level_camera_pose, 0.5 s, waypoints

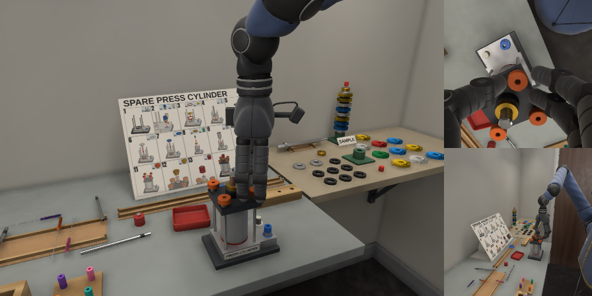R 53 272 491, 0 100 0, -17 0 -99, 27, tips 0 -26 177, 15 25 178, -15 24 178. Base. Camera 1234, -1 36 93, 100 2 0
R513568373500600500483500401027t500500500i500500500m500500500 B500500500

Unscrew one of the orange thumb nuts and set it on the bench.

R514568373500600500483500401027i500500501
